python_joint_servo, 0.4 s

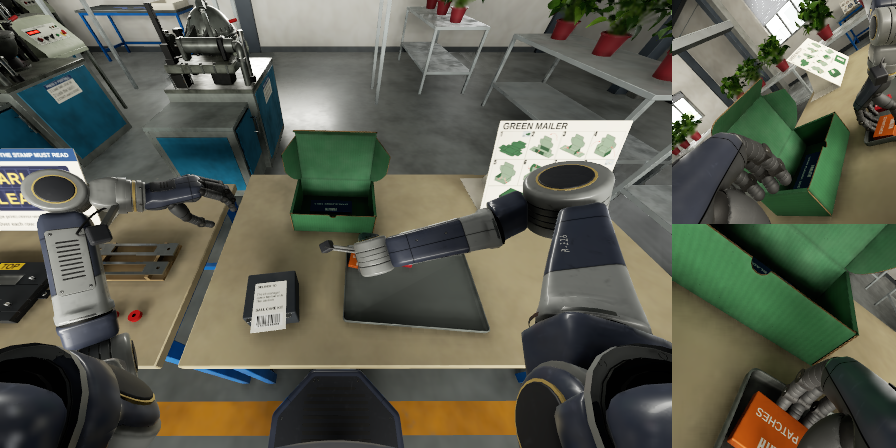R joints 22 88 -120 107 40 -73 114, 457 -78 798, 0 0 -100, 98 -19 0, 45, tips 16 16 124, 21 76 125, 4 75 125, -13 74 121, -27 72 109. L joints 64 47 -36 95 93 -97 -47, 461 272 992, 21 -37 -91, -45 78 -42, 49, tips 15 -15 125, 21 -79 125, 4 -79 125, -13 -79 121, -27 -82 109. Torso joints 521. Base. Head 0 50. Camera 110 1 1378, 64 0 -77, 0 -100 0
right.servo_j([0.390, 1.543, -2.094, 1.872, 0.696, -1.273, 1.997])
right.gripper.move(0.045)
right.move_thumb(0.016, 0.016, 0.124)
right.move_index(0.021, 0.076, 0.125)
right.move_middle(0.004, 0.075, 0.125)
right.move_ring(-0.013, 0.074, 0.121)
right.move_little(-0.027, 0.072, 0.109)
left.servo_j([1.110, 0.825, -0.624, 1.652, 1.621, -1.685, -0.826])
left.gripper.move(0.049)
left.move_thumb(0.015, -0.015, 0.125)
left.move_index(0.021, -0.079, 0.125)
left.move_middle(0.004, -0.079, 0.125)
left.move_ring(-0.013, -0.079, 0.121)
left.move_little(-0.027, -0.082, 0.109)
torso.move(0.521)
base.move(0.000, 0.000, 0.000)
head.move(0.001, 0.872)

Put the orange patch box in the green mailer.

right.servo_j([0.410, 1.610, -2.028, 1.918, 0.778, -1.302, 1.958])
right.gripper.move(0.030)
right.move_thumb(0.016, 0.034, 0.121)
right.move_index(0.021, 0.067, 0.124)
right.move_middle(0.004, 0.069, 0.124)
right.move_ring(-0.013, 0.072, 0.121)
right.move_little(-0.027, 0.071, 0.109)
left.servo_j([1.111, 0.824, -0.624, 1.653, 1.621, -1.686, -0.826])
left.move_ring(-0.013, -0.080, 0.122)
